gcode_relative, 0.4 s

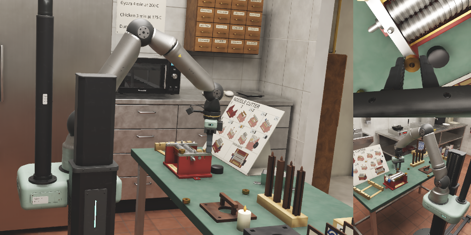R 13 -487 961, 0 0 -100, 88 -48 0, 23. Camera -1562 329 1407, 90 -38 -18, -38 -92 7

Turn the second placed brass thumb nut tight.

G91 G1 X-0.3 Y-0.1 Z-0.2 A0.0 B0.0 C-50.5 S0.2
